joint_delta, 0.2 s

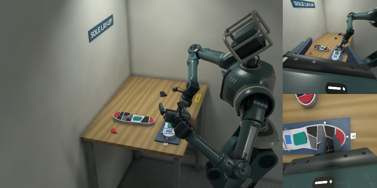R joints 89 52 -117 134 -137 74 102, 380 -195 57, 42 -5 -91, -14 -99 0, 21. L joints 23 46 5 109 -55 75 -65, 427 207 341, 18 -98 -7, -94 -15 -31, 110. Torso joints 409. Base. Camera 484 1578 1179, 6 -87 -49, -100 -5 -4

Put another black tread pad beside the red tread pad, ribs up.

R498500499499497499501496
